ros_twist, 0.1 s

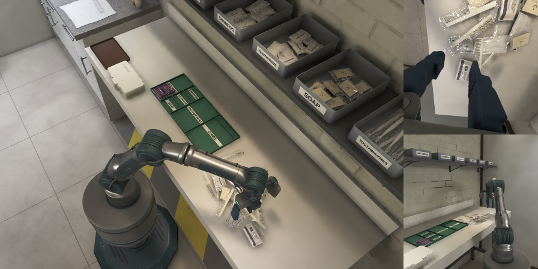R 404 -475 117, 1 1 -100, 99 -12 1, 52. Base. Camera -61 -843 1422, 32 49 -81, 84 -55 0

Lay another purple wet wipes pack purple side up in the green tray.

twist: {linear: {x: -0.017, y: -0.173, z: 0.003}, angular: {x: 0.00, y: 0.00, z: 0.00}}
gripper: {position: 0.052}
cmd_vel: {linear: {x: 0.000, y: 0.000}, angular: {z: 0.00}}
